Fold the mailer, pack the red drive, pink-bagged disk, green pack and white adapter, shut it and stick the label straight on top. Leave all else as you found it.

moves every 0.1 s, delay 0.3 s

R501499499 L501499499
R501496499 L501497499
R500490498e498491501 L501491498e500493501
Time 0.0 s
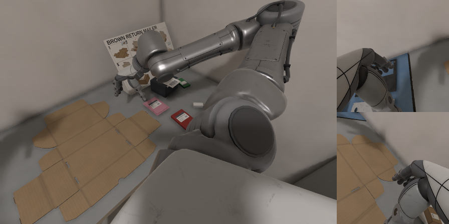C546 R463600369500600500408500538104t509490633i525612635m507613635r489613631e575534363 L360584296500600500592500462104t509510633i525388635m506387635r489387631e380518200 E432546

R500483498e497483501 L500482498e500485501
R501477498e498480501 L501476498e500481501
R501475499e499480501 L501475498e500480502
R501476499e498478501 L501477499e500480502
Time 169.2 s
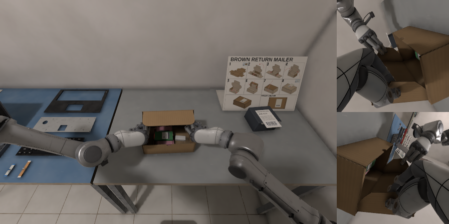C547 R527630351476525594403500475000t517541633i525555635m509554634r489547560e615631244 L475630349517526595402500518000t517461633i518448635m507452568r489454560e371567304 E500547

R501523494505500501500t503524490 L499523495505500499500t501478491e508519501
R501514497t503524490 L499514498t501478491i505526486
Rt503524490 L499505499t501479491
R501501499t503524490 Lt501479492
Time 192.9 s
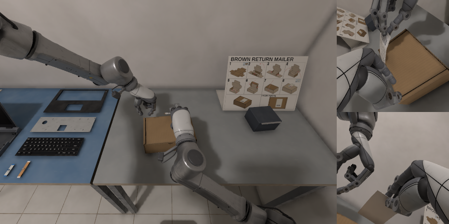C547 R507617357492558581494418558000t517543634i525556635m506555634r489547560e582643260 L475629368486599498401486490009t516468634i516432635m507453580r489457571e405523325 E500547

R500511497t495511496 L518502500
R501509498t495510496 L524504500
R502507497t495510496 L525504501
R501507494t495510496 L524503501
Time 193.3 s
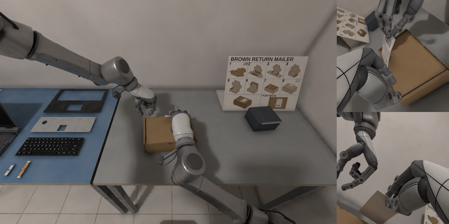C547 R506621355492557582493418557000t517543634i525556635m506556634r489547560e583643257 L477629368487599498401486490009t516468634i516432635m507453580r489457571e408523326 E500547

R501511490t495511497 L524503500
R501515488t495511497e506500491 L524504500
R501518488t495511496 L523506500
R502519490t495511496 L523508501
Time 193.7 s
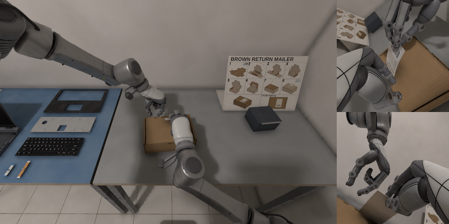C547 R507625353492557581493418557000t517543634i525556635m506555634r489547560e584644253 L488631369486599498401486490009t516468634i516432635m507453580r489457571e417525329 E500547

R501518492t495510496 L523508501
R500514494t495510496 L516510500
R500509495t495510496i499493497m500495498 L506513498
R500505497t495511496 L500512498
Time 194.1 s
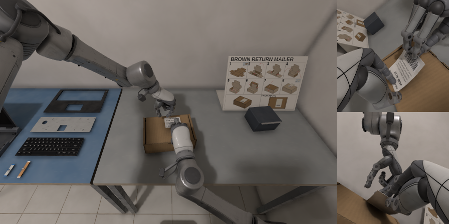C547 R507633349492557582493418557000t517544634i525556635m506556634r489547560e586644248 L498634370486599498401486490009t516468634i516432635m507453580r489457571e426528332 E500547

Rt495511496 L499510498
Rt495511496i498494498 L499508499
R500499499t495511496 L499506499
Rt495511496 L499507498i500498501
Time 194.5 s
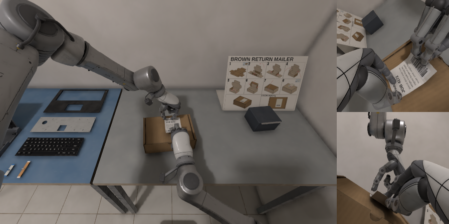C547 R507637348492557581493418557000t517543634i526556635m506555635r489547560e586644247 L501640369486599498401486490009t516468634i516432635m507453580r489457571e427533333 E500547

Rt495511496 L498506498
Rt495511496 Li499496502
Rt495511496 L497506498500500501500i499495502
Rt495511496 Li499494502
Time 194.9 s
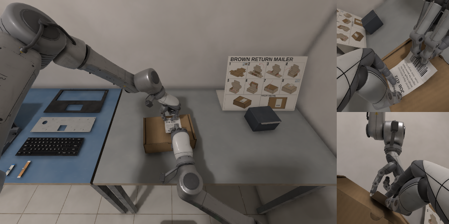C547 R507637348492557582493418557000t517543634i525556635m506555635r489547560e586644247 L502641370487599499401487490008t516468634i517435634m507453580r489457571e427534334 E500547

Rt495511496 Li499493502
Rt495511496
Rt495511496 Li499492502
R499499500t495511496
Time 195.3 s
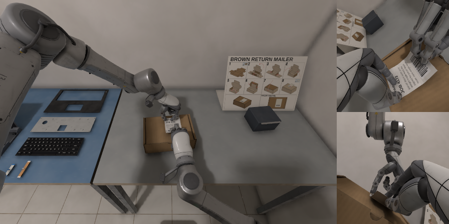C547 R507637348492557582493418557000t517543634i525556635m506555635r489547560e586644247 L502640370487599499401487490008t516468634i517435635m507453580r489457571e427534334 E500547

Rt495511496m500496498 Li498491502
Rt495511496
Rt495511496 Li498490502
Rt495511496 Li498489502
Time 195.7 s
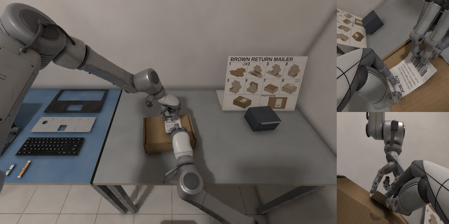C547 R507637348492557582493418557000t517543634i525556635m506555635r489547560e586644248 L501640370487599499401487490008t516468634i517434635m507453580r489457571e427534334 E500547

Rt497507497i499496498m500497498
R499499500t499502500i500499500m500499500 Li498488502
R499498500t500499500i500501500m500501500
R499497500 Li498488502
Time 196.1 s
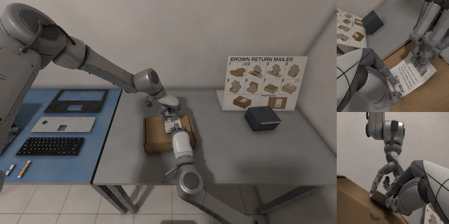C547 R507637348492557582493418557000t517543634i525556635m507555635r489547560e586644248 L501640370487599499401487490008t516468634i517434635m507453580r489457571e427534334 E500547

R499497498t500499500i500501500m500502500 Li498487502
R500497496i500502500
R500497494t499497500i500504500m500504500 Li498486502
R501496491t499493499i500509500m500509500r500498504
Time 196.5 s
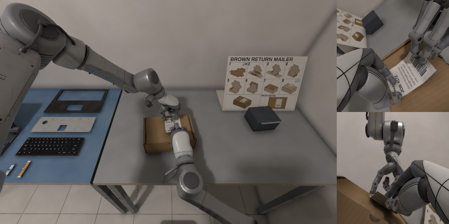C547 R507636348492557582493418557000t517541634i525556635m507556635r489547560e586644248 L501640370487599499401487490008t516468634i517433635m507453580r489457571e427534334 E500547

R501496487t498488498i500512500m500512500r500497507 Li497486503
R501496484t498488498i501510500r500498508e504500493 Li497486503
R502496485t499491499r500499506 Li497487502
Rt500498500r500499504 Li499497501
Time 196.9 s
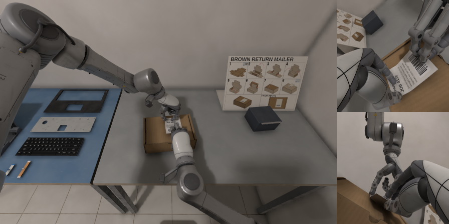C547 R507636346492557581493418557012t516535634i525563635m507563635r489546562e587644245 L502640369488599498401487490009t516468634i517432635m507453580r489457571e427533334 E500547

Rt501504501r500499503
Li499498501
Li499497501
L497507499
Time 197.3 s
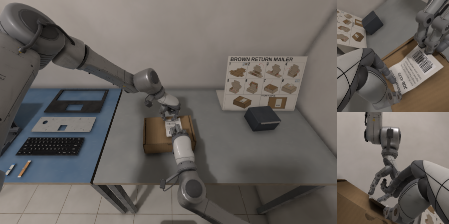C547 R508635342492557582493418557029t515526633i526571635m507570635r489543570e588644244 L501640370488599499401488490010t516468634i516431635m507453580r489457571e427534335 E500547

Rt500501500
hold
R501501496499501500500 L498506498i499495501
R507506484497502500500 L500505494500502502500
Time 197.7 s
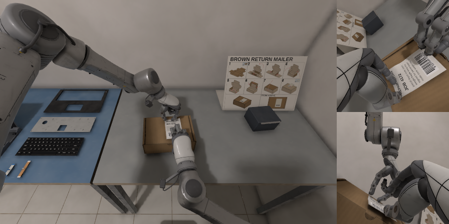C547 R508635342492557581493418557024t515530634i526571635m507570635r489543571e587644244 L502640370488599499401488490009t516468634i517433635m507453580r489457571e426534334 E500547

R512512476497503500500 L502504491500504501500
R512518478497503501500 Li499494501
R509523486498502501500e509497487
R508530494499501500500e510496496 Li499493502
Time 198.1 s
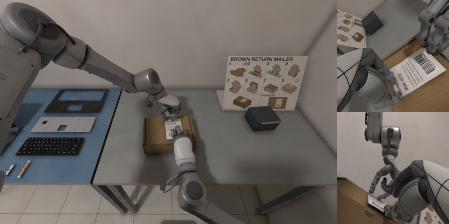C547 R510637337493560580494420559024t515530634i526571635m507570635r489543571e589644236 L502640369487599499401487492008t516468634i517433635m507453580r489457571e427533334 E500547

R506529499e507497500 L500503494
R503517500 L501503484
L501504475i498493502
Rm500501501 L501504471
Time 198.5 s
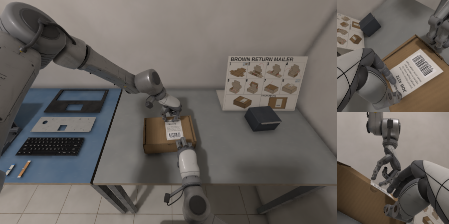C547 R514648332495561579496421561024t515530634i526571635m507570635r489543571e593643233 L503640368487599500401487493008t516468634i517433635m507453580r489457571e427533334 E500547

L500504471i499494501
L500505471
L501505471
Rm500502500 L501504472
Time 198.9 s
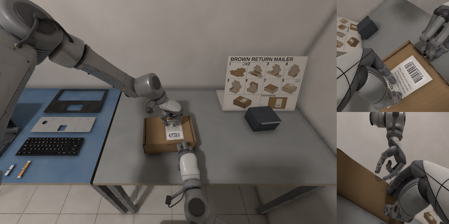C547 R514651332495561579496421561024t515530634i526570635m507570635r489543571e593643233 L503640359488599500401488493010t516468634i516430636m507453580r489457571e426529333 E500547

L500502475i499497500
L499496484
R502495498m499502501 L497487494
R508482491 L492474500i500502499
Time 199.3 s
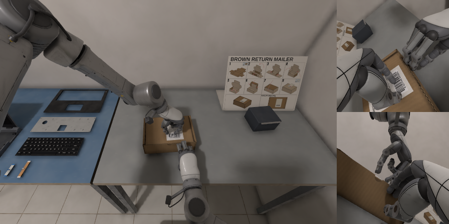C547 R514651332495562579496421561024t515530634i526570635m507570635r489543571e593643233 L504641348488599500401488493010t516468634i516429636m507453580r489457571e427525333 E500547

R512475486 L488470500i501504499
R508483490m500499500 L492481499
hold
hold
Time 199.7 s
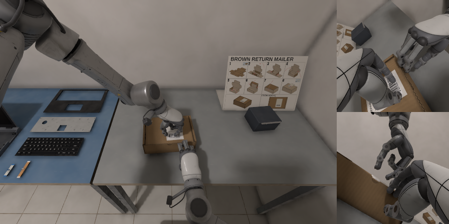C547 R517646330495562578496421562025t515530634i526570635m506572636r489543571e596642229 L502633345487599499401487493011t516468634i516428636m507453580r489457571e424517329 E500547

hold
hold
hold
R500499497 L499499498
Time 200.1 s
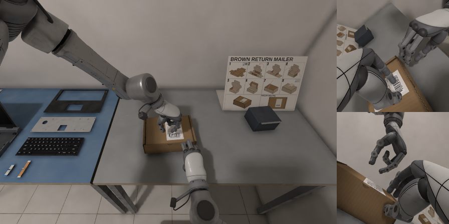C547 R518643329495562578496421562024t515530634i526570635m506571636r489543571e596641229 L500630346487599499401487494010t516468634i517431635m507453580r489457571e424516329 E500547

hold
hold
R513488504t500499500i500502500m501501499 L480495501t500502500i500498500
R528477510t499495500i500505500m501505499e523490507 L461491503t499506500i499495500
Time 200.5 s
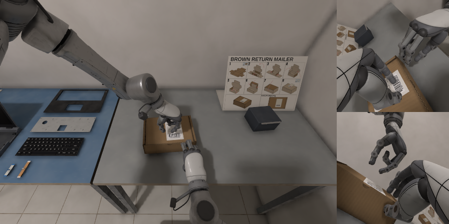C547 R518643328495562579496421562024t515530634i526570635m506571636r489543571e596641228 L500630345487599499401487494010t516468634i517431635m507453580r489457571e424516329 E500547

R532473511t499492500i500508500m500508500e528487509 L453489503t499509500i500491500
R532474512t498490500i500510500m500511500e526487508 L453490503t498510500i499489500e458499484
R533477516t498489500i500511500m500511500e525486510 L454490504t498511500i500489500e460500482
R533480520t498489500i500511500m500511500e525484514 L455490504t498511500i500489500e463499481
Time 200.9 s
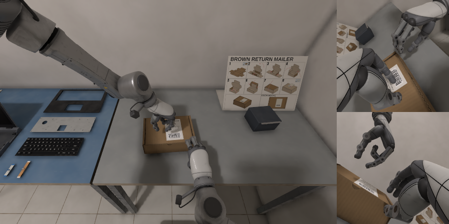C547 R526637331494562578496421562030t515528634i526574635m507574635r489543571e604638230 L489628346487599499401487493015t515471634i516428635m507453580r489457571e411514325 E500547

R532483523t498489500i500511500m500511500e524483515 L455490503t498511500i500489500e465499480
R532485524t498490500i500510501m500510501e523483515 L455490503t498511500i500489500e465503478
R532486525t499493500i500507500m500507500e522482516 L454490503e462510476
R529487524e520482514 L457491504i500496500e464514476
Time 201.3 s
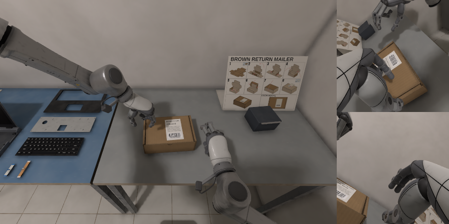C547 R541628339494562578496422562057t513515634i526587635m507587635r489543571e616630235 L469624349487599500401487494035t513485634i516414635m507453580r489457571e393514316 E500547

R517491514 L473494502e479510486
R506497503 L491498500e495504497
Le502501502
hold
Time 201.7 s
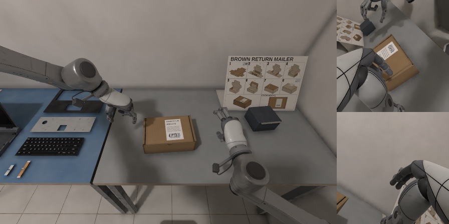C547 R554622350494562578496421562074t511506634i526596635m507596635r489543571e625623240 L451620350487599500401487493049t511494634i516404635m507453580r489457571e379518306 E500547

hold
hold
hold
L500499499
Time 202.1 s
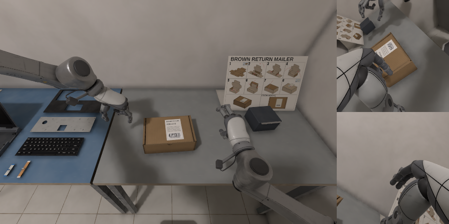C547 R554622350495562579496421562074t511506634i526596635m507596635r489543571e625623240 L450620350487599499401487494049t511494634i516404635m507453580r489457571e379517306 E500547

hold
hold
hold
hold
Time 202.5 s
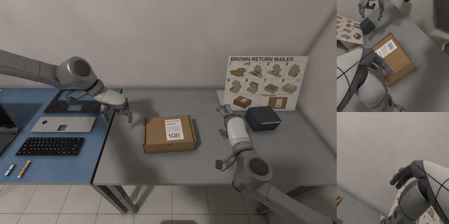C547 R554622350495562579496421562074t511506634i526596635m507596635r489543571e625623240 L450620350487599499401487494049t511494634i516404635m507453580r489457571e379517306 E500547

L500499499
hold
hold
hold
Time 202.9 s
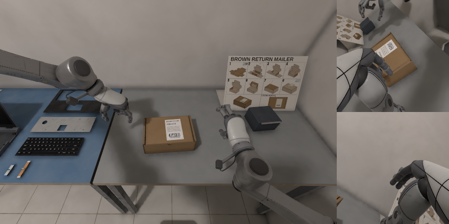C547 R554622350495562579496421562074t511506634i526596635m507596635r489543571e625623240 L450620350487599499401487494049t511494634i516404635m507453580r489457571e379517306 E500547

hold
hold
hold
hold
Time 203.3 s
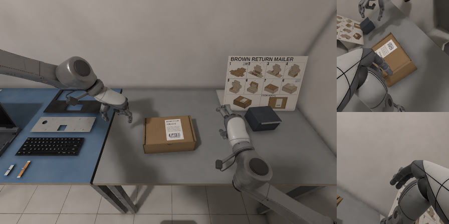C547 R554622350495562579496421562074t511506634i526596635m507596635r489543571e625623240 L450620350487599499401487494049t511494634i516404635m507453580r489457571e379517306 E500547

done
